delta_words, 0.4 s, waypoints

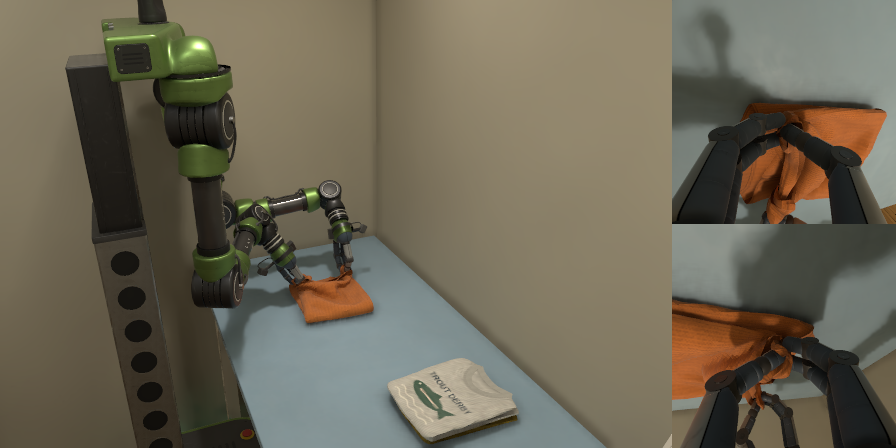R -147 842 1547, 26 89 37, -66 -11 74, 0, tips 0 -7 141, 12 7 144, -12 8 144. L 4 840 1603, 9 97 -23, 34 -25 -91, 0, tips 0 5 140, 12 -7 144, -12 -6 144. Base. Camera 1693, -1 39 92, 100 3 0

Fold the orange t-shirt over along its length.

R right 1 near 2t500518490i500485492m500485493 L near 1 tipaway 0t500485491i500513494m500514493 B500500500
